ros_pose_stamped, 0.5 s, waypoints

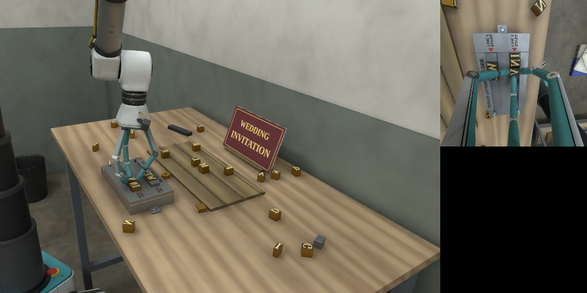R 121 -466 57, -10 3 -99, -56 82 8, 16, tips 0 -16 199, 16 11 200, -6 4 196. Base. Camera -488 -1112 529, 78 48 -40, 53 -84 3
pose: {position: {x: 0.1213, y: -0.4661, z: 0.0570}, orientation: {x: 0.298, y: -0.953, z: -0.029, w: 0.045}}
gripper: {position: 0.0162}
thumb: {thumb_x: 0.0000, thumb_y: -0.0164, thumb_z: 0.1993}
index: {index_x: 0.0161, index_y: 0.0113, index_z: 0.2000}
middle: {middle_x: -0.0063, middle_y: 0.0039, middle_z: 0.1959}
base: {forward: 0.0000, left: 0.0000, turn_left: 0.000}

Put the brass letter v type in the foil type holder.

pose: {position: {x: 0.1179, y: -0.4659, z: 0.0532}, orientation: {x: 0.298, y: -0.955, z: 0.001, w: 0.007}}
gripper: {position: 0.0015}
thumb: {thumb_x: 0.0000, thumb_y: -0.0093, thumb_z: 0.1972}
index: {index_x: 0.0071, index_y: -0.0017, index_z: 0.1960}
middle: {middle_x: -0.0061, middle_y: 0.0037, middle_z: 0.1958}
base: {forward: 0.0001, left: -0.0001, turn_left: 0.000}
